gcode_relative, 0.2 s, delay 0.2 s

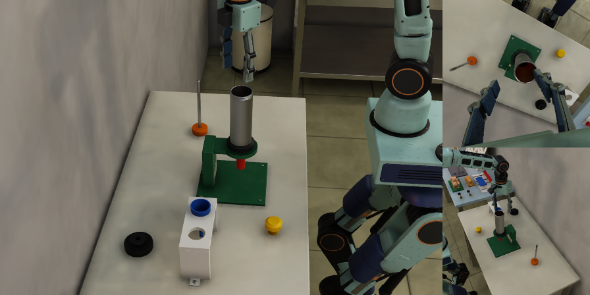R 446 -10 362, 1 0 -100, -64 76 0, 74. Base. Camera 363 1309 1133, 7 -79 -61, -100 -9 0

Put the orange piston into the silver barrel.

G91 G1 X21.9 Y-36.9 Z-9.2 A-0.4 B0.0 C5.2 S40.2
